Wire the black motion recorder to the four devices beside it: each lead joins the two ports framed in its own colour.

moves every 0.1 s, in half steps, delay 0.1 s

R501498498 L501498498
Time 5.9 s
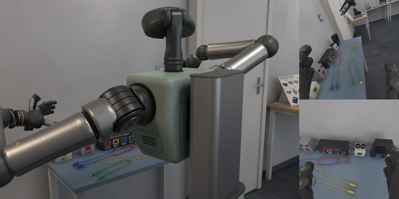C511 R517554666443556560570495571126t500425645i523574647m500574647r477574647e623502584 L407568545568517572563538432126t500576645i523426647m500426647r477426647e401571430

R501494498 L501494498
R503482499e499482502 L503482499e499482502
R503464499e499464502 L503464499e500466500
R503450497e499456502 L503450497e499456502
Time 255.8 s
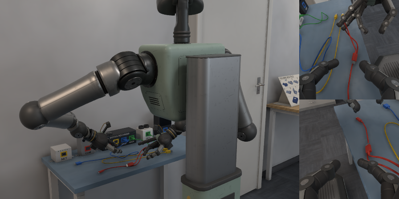C511 R493635612424557470463500593030t500475645i523603629m500523647r477602629e608599592 L455625609567556548544521413036t500528645i523398630m500474647r477397629e399555505

hold
hold
hold
hold
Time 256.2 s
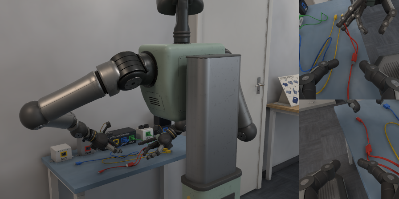C511 R493635612424557470463500593030t500475645i523603629m500523647r477602629e608599592 L455625609567556548544521413036t500528645i523398630m500474647r477397629e399555505

hold
R500500498
hold
hold
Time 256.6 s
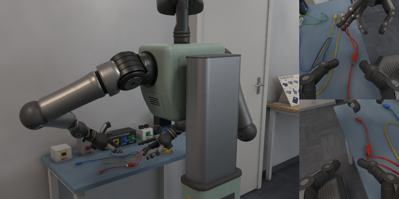C511 R493635611424557470463500593030t500475645i523603629m500523647r477602629e608599592 L455625609567556548545521413036t500528645i523398630m500474647r477397629e399555505

R502498500
L504500500t500497500m500503500
L506502502500502500500t500495500m500505500
L514506505
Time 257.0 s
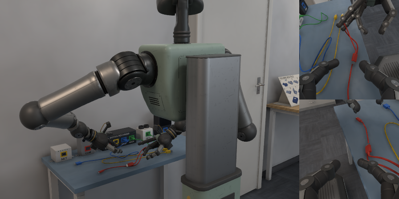C511 R493635612424557470463500593030t500475645i523603629m500523647r477602629e608599592 L455626609568556548544521413032t500526645i523398630m500476647r477397629e399556505

L521508512500502500500t500499500m500501500
L529514516500504500500t500491498i500502502m500513496r500502502
L537518521500508500500t500499500i500499500m500501500r500500499
L540520523500508500500t500495499i500500501m500507498r500501500
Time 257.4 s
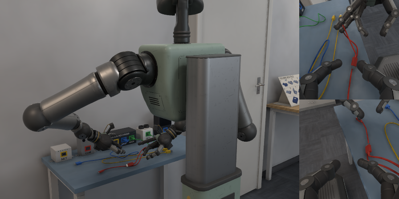C511 R493635612424557470463500593030t500475645i523603629m500523647r477602629e608599592 L461629613569556545541521411019t500520644i523398630m500484645r477398630e401559511

L542522525500506500500t500501501i500499499m500496502r500499499e511520545
L542524523500506500500r500496496e511518543
L540524523r500496496
L540524523500504500500r500496497
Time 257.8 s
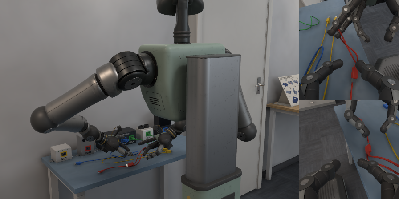C511 R493635612424557470463500593030t500475645i523603629m500523647r477602629e608599592 L470634618572556542537521409023t500521645i523398629m500481647r477400631e404564520

L541526521
L537524519r500497497
L529520514r500499499
L521516510
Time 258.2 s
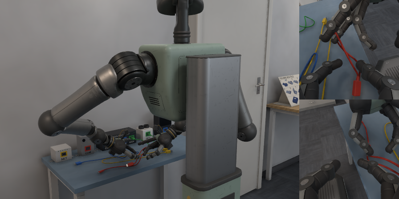C511 R493635612424557470463500593030t500475645i523603629m500523647r477602629e608599592 L477640623572556541536520409023t500521645i523398629m500480647r477397629e407569526

L514510507
L508504503
hold
L502498498
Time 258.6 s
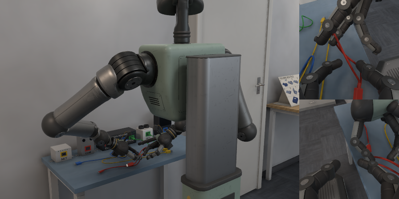C511 R493635612424557470463500593030t500475645i523603629m500523647r477602629e608599592 L479641624572556541536520409023t500521645i523398629m500480647r477397629e409570527

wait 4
L498500498
hold
hold
hold
Lt500496500m500504500
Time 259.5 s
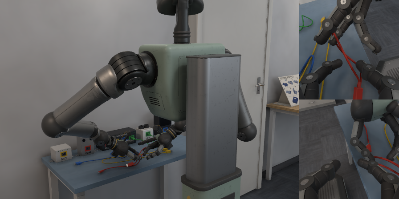C511 R493635612424557470463500593030t500475645i523603629m500523647r477602629e608599592 L479642623572556541536520409023t500521645i523398629m500480647r477397629e409570527

Lt500495500m500505500
Lt500495500m500505500
Lt500495500m500505500
Lt500495500m500505500
Lt500495500m500505500
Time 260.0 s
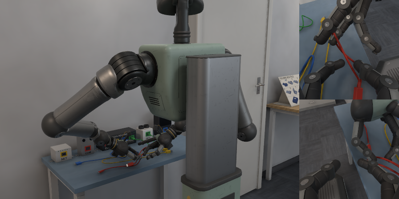C511 R493635612424557470463500593030t500475645i523603629m500523647r477602629e608599592 L479642623572556541536520409012t500516645i523398629m500486647r477397629e409570527

Lt500495500m500505500
Lt500495500m500505500
Lt500495500m500506500
Lt500494500m500506500
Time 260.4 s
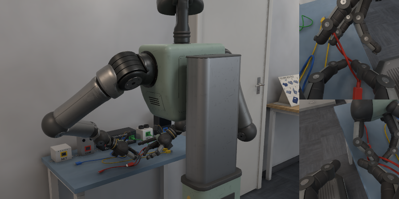C511 R493635612424557470463500593030t500475645i523603629m500523647r477602629e608599592 L479642623572556541536520409003t500511645i523398629m500491647r477397629e409570527

Lt500494499m500507499
Lt500493499m500508499
Lt500496498m500506497
Lt500492497i500502502m500512495r500503503
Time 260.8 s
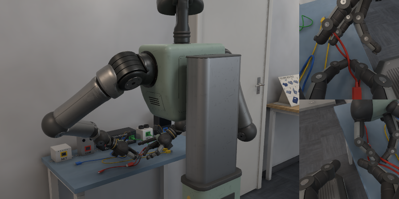C511 R493635612424557470463500593030t500475645i523603629m500523647r477603629e608599592 L479642623572556541536520409000t500510647i523398629m500493649r477397629e409570527

Lt500488495i500506505m500517492r500506505
Lt500487494m500518491r500506505
Li500506505r500506505
Li500506505r500506505
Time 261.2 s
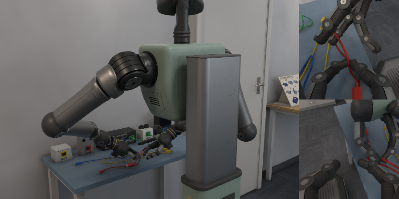C511 R493635612424557470463500593030t500475645i523603629m500523647r477603629e608599592 L479642623572556541536520409000t500509646i523403634m500493648r477402633e409570527

Li500506505r500506505
Li500507505r500507505
hold
R502498498 L500498500
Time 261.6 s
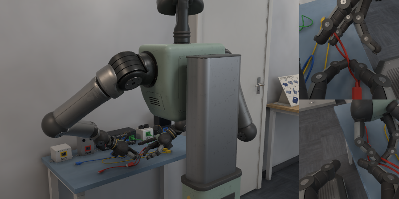C511 R493635612424557470463500593030t500475645i523603629m500523647r477603629e608599592 L479642623572556541536520409000t500508646i523409639m500493648r477409639e409570527

R504498498 L500496500i500502501r500502501
R510500497 L500494502i500502501r500502501
R517502493 L498492502i500503502r500503501
R521502492 L496492504i500504502r500504502
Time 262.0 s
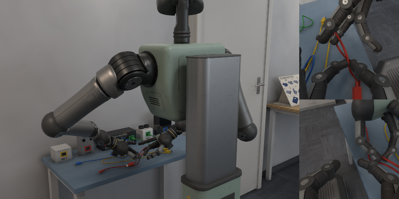C511 R494635611424557470463500593030t500475645i523603629m500523647r477603629e609598591 L479641624572556541536520409000t500508646i523413641m500493648r477413641e408570528

R525502490 L494490506r500504502
R525502488 L491490507i500501501r500505503
R525502484 L491490507i500502501
R523500482 L491492507i500502501
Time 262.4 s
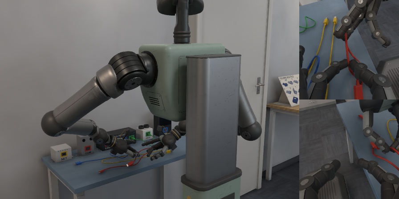C511 R499635609424557470463500593030t500475645i523603629m500523647r477603629e614596588 L477639626572556541536520409000t500508646i523415642m500493648r477418643e408569529

R522498480 L491494507i500499499
R520498479 L491494509i500500499
R520496477 L491496509i500501500
R520496475 L489496509i500503501
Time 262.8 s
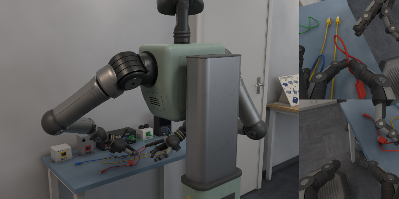C511 R504635605424557470463500593030t500475645i523603629m500523647r477602629e618594583 L475638628572556541536520409000t500508646i523417643m500493648r477420645e408568530

R518494475 L489498509i500505502
R514494475 L491498509
R512496477 L493498508
R509496483 L494498504
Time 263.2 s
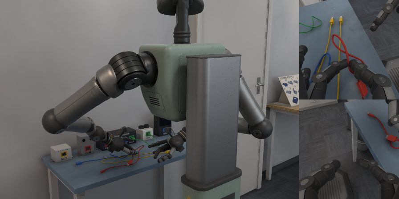C511 R507634600424557470463500593030t500475645i523603629m500523647r477602629e622591579 L473638630572556541536520409000t500508646i523422645m500493648r477420645e408568532

R507496488 L496500502
hold
L500498500
R502500498
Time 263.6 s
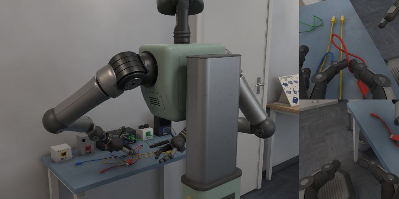C511 R508634598424557470463500593030t500475645i523603629m500523647r477602629e623591578 L472638631572556541536520409000t500508646i523422645m500493648r477420645e408568532

hold
hold
hold
R500498498
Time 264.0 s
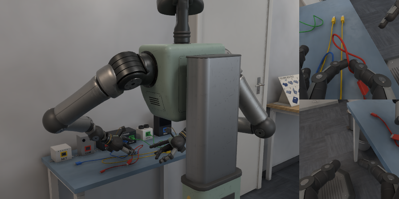C511 R508634598424557470463500593030t500475645i523603629m500523647r477602629e623590577 L472638631572556541536520409000t500508646i523422645m500493648r477420645e408568532

L500498498
L498494498500502502500
L492490497498504502500
L486484495496506504500
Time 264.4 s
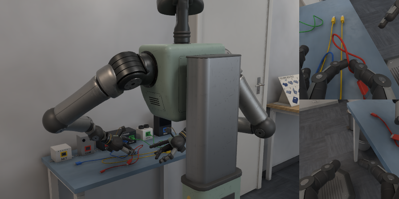C511 R508634598424557470463500593030t500475645i523603629m500523647r477602629e623590577 L471637631572556540535521409000t500508646i523422645m500493648r477420645e407567533

L480480495496508506500
L474478494496512506500
L470482494493514508500
L468486494493512510500e488462527
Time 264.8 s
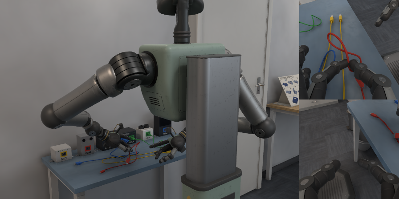C511 R508634598424557470463500593030t500475645i523603629m500523647r477602629e623590577 L466634629573560533528518406000t500508646i523422645m500493648r477420645e405561537

L469490492495512512500
L465496489497512514500
L465502487497512514500
L463504485499512514500
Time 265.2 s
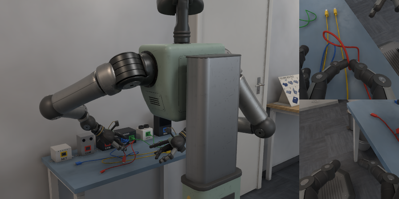C511 R508634598424557470463500593030t500475645i523603629m500523647r477602629e623590577 L459632628569568525518517403000t500508646i523422645m500493648r477420645e403554541

L461506485499510514500
L459508483499508514500
L457508483499508512500
L459508483499508510500
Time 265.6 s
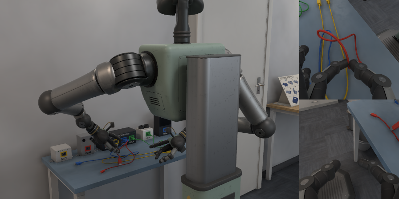C511 R508634598424557470463500593030t500475645i523603629m500523647r477602629e623590577 L450634624564574519509517402000t500508646i523422645m500493648r477420645e401551541

L465512483499506510500
L473518486499504512500
L487524491499502512500
L500530498499500510500
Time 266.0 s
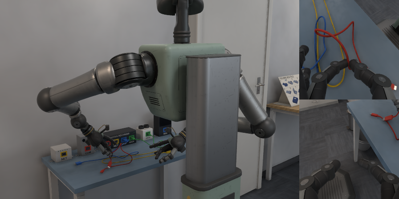C511 R508634598424557470463500593030t500475645i523603629m500523647r477602629e623590577 L443638621559579516504517402000t500508646i523422645m500493648r477420645e401549542

L510532503499498508500
L514526505
L514518503
L512510503
